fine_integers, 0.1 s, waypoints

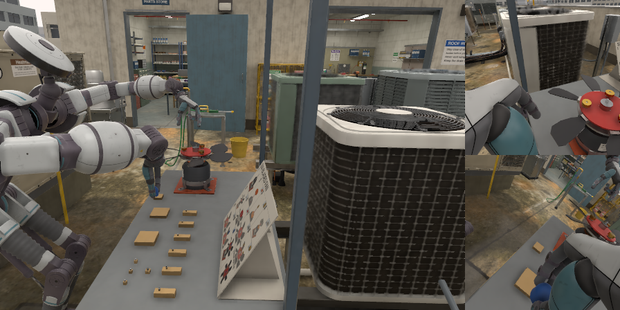R 570 -234 153, 0 -1 -100, -2 100 -1, 23, tips 21 35 153, 33 78 154, 9 80 154. L 686 377 280, -12 -45 -88, -98 19 3, 63, tips 22 -1 153, 21 -114 155, 8 -54 92. Base. Camera 752 -1294 637, 10 94 -31, 99 -10 2
57013,-23386,15257,-295,31413,-141,2340,2142,3500,15254,3330,7803,15428,909,7958,15422,68614,37662,28050,17410,-20877,3955,6284,2155,-113,15346,2142,-11432,15474,806,-5442,9227,0,0,0

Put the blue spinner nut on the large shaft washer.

59624,-17626,17257,-2013,31354,11,933,2295,5331,14738,3187,6892,15158,862,6962,15032,69557,37061,27050,17379,-19325,4618,6469,2163,17,15326,2143,-11531,15460,796,-5448,9260,-1,-56,10
